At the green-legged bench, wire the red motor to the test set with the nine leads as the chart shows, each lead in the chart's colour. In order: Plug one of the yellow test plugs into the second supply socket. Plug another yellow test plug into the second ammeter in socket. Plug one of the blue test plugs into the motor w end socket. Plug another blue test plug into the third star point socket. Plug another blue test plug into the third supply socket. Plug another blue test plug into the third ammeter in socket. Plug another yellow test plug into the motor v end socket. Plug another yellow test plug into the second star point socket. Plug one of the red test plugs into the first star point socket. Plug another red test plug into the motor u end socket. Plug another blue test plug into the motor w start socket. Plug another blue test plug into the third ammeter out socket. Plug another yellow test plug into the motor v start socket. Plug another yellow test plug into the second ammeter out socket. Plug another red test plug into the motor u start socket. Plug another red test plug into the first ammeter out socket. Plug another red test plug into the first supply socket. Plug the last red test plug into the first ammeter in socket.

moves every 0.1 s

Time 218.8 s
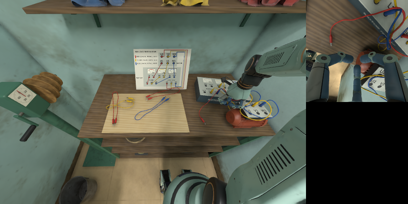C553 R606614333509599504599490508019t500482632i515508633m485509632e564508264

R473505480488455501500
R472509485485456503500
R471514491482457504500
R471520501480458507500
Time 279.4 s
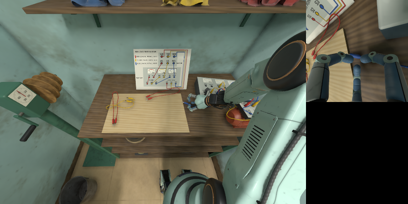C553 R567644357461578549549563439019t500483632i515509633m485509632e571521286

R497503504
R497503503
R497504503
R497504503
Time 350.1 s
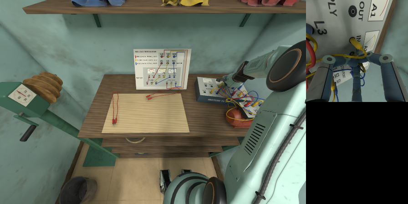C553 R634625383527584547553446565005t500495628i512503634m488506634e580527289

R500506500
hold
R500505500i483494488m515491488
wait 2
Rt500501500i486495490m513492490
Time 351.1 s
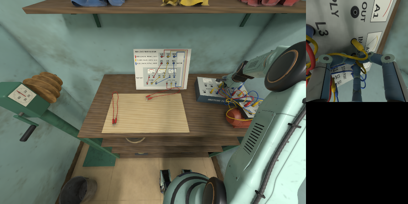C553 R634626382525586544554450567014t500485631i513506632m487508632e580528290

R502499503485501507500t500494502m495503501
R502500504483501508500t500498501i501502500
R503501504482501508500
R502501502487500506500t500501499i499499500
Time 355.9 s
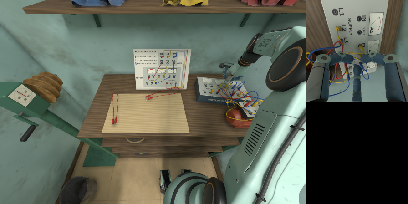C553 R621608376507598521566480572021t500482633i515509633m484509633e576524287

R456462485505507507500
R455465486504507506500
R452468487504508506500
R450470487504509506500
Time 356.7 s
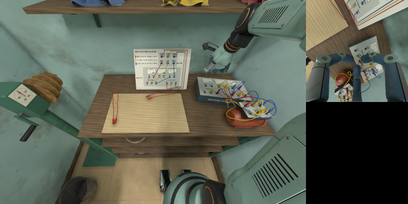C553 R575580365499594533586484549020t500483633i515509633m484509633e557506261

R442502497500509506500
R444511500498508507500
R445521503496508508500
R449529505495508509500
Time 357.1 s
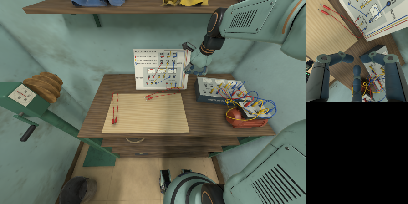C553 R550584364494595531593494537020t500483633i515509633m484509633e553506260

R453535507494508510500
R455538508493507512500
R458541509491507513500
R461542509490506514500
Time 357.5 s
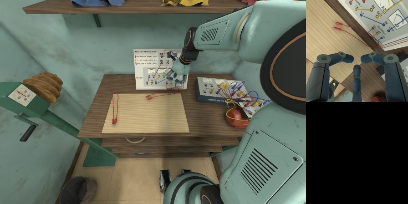C553 R530600367482596521596512525020t500483633i515509633m484509633e550511272

R461545509490505515500
R464546509489505515500
R466548510489505515500
R468549509489504515500
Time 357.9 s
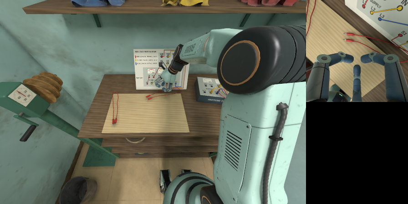C553 R513620370463593507593536513020t500483633i515509633m484509633e547522289

R475544507491503513500
R481538506493503510500
R487531504496502507500
R493523502498501504500
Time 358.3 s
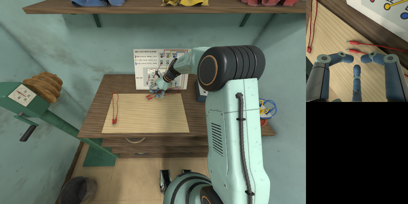C553 R503637372450587498587550504020t500483633i515509633m484509633e545534301

R498511501
R500505500500500501500
hold
R500500500
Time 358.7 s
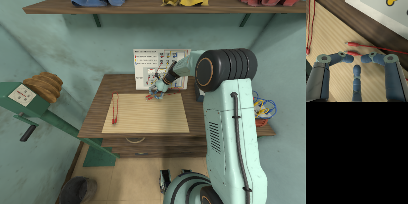C553 R502640372449586498586551504020t500483633i515509633m484509633e545536303

hold
R498501500
R497503499
R496504499500501500500
R496504499
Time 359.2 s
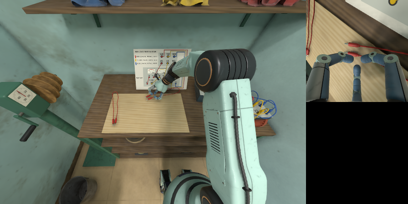C553 R501641372449586498586551503020t500483633i515509633m484509633e544536303

R496504499500501500500
R496504500
R496504500500501500500
R496504499
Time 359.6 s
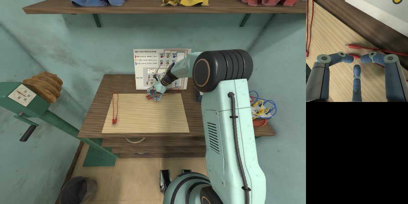C553 R499642372449586499586551502020t500483633i515509633m484509633e543537303

R496504498500501501500
R495504499
R496504499500501500500
R497504499
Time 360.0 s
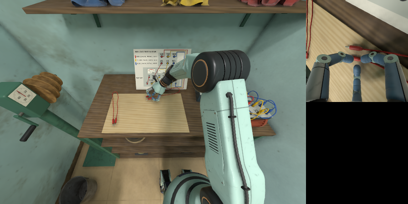C553 R497644371448586500586552501020t500483633i515509633m484509633e542538304

R498505500
R498505500
R498505500
R499505500
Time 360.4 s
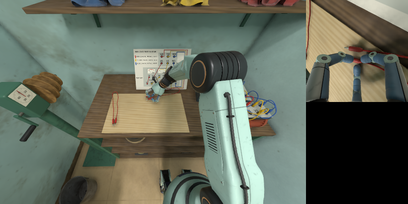C553 R496646371448586500586552501020t500483633i515509633m484509633e542539304

R500506500
R500506500
R500499500
hold
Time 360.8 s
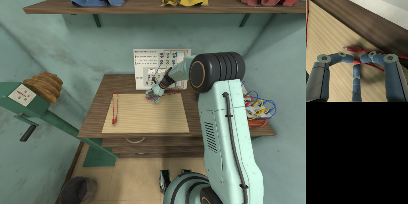C553 R496647371448586500586552501019t500483633i515509632m485508632e541539305

hold
hold
hold
hold
R499500500500493500500
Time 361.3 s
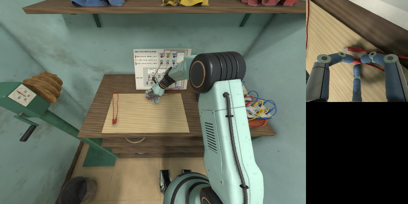C553 R496647371448586500586552501019t500483633i515509633m485509633e542539305

R498500499500485500500
R497500499500483500500
R497500499500483500500
R497500498500483500500
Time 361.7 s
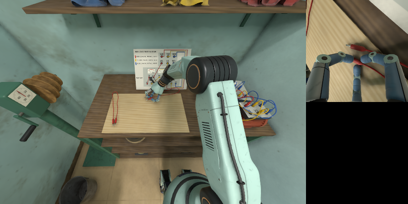C553 R495647371449586490584552518019t500483633i515509633m485509633e541544308

R497500498500483500500
R497500498499483500500
R497501499499484500500
R497502499500490500500
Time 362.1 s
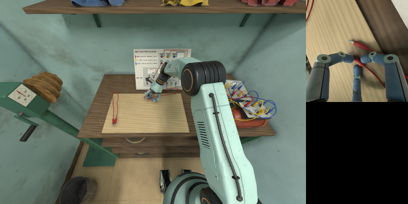C553 R494647369454585476576552539019t500483633i515509633m485509633e538550311

R499503499
Ri500499500
R499502500500500500500
hold
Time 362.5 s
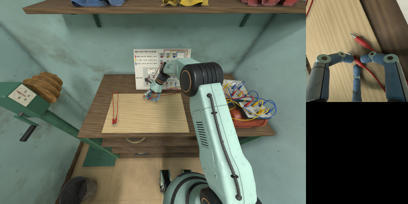C553 R494648369455586474574552544019t500483633i515508632m485508632e538551312

hold
hold
Rt500505499i496498500m504498500
hold
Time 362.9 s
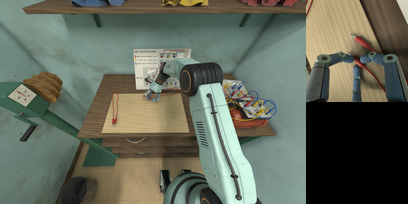C553 R494648369456586474574552544017t500484633i514508632m485508632e538551312

Rt500500499i496498500m504498500
Rt500498500i496498500m504498500
Rt500501500i498499499m502499499
Rt500504499i496498497m505498497
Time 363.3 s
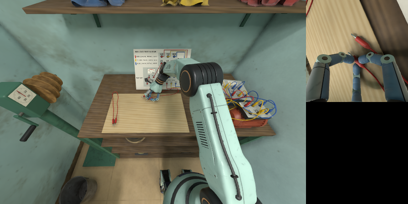C553 R494648369455586474574552544012t500484632i512506633m488506633e538551312

Rm504499497
hold
hold
R500501500t500501500i495498497m505498497
R500498500
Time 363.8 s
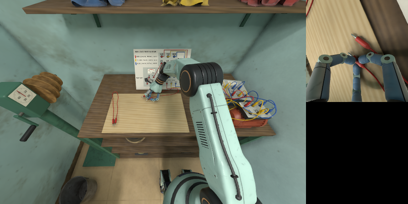C553 R494648369455586474574552544010t500487631i512506633m488506633e538551312

R500493500
R500486500t500501500i494498496m506498496
R500481500t500502499i493498495m507498495
R500479500499500500500i492498494m508498494
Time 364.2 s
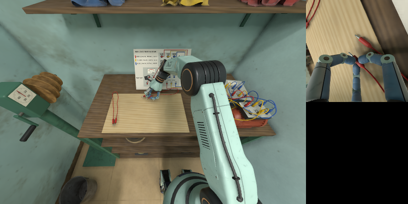C553 R494643369455586474574552544010t500488631i512505632m488505632e538548310

R500480500t500502499i491498494m509498494
R500488500
R500496500
Rt500501500
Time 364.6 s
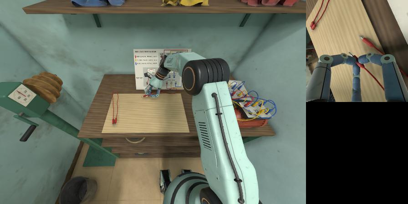C553 R494637369455585473574552543009t500489630i512505632m488505632e539546309

Ri491499494
R501499500
R501492500t500500501i490499494
R503484499m510499494
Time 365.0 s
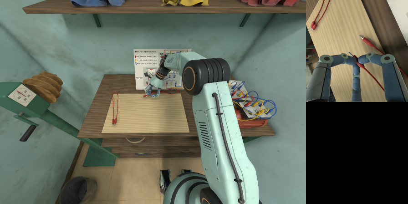C553 R494635369455585473574552543009t500489630i512505632m488505632e539545308

R509474496501500498500
R518468492502501496500
R532464487502501493500
R544467483502501491500i490499494
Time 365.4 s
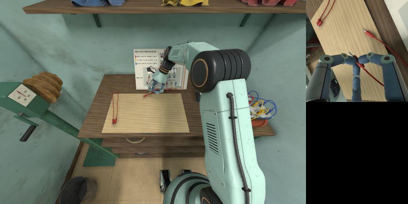C553 R503622366460588476577547544009t500489630i512506632m488506632e542535301

R551473481503501489500t500499501
R555478479504502488500
R556482479504502488500
R558484478505502487500i490499493
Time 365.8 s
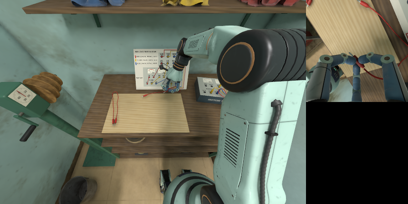C553 R526612357474595483585531544009t500489630i512506632m488506632e549520287

R557486478505502486500m510499493
R558486478505502485500i490500493
R557487478505502484500t500499501
R558487477505502484500
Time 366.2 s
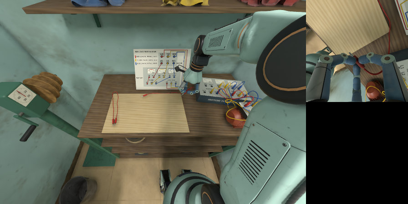C553 R552606348494599492590509542009t500488631i512506632m488506632e554511272

R558487478506502485500
R558487478506502485500i490499494
R557487478506502485500
R558486478506503484500
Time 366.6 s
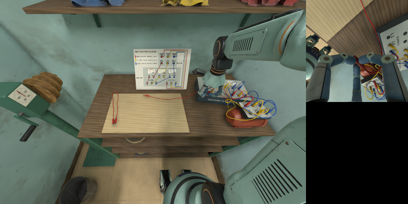C553 R577601338514599501591486539010t500488631i512506632m488506632e556505258

R558487478506503485500
R558488478506502486500
R557489478506502487500
R558491478506502487500m510499494
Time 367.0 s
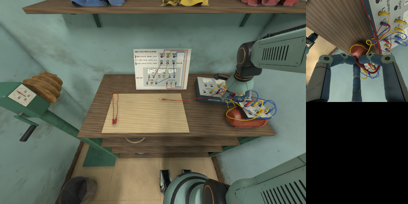C553 R603595329534594509588465533010t500488631i512506632m488506632e555503247

R559495478506502488500
R557501479505502489500
R547512482504501490500
R536521487503501492500
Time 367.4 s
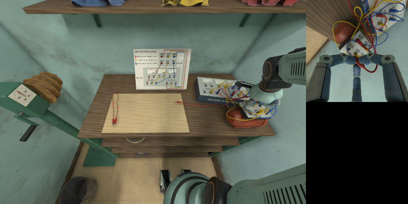C553 R627596320547587516582450528010t500488631i512506632m488506632e555502245

R521524493502500495500
R509522497501500497500
R503513499
hold
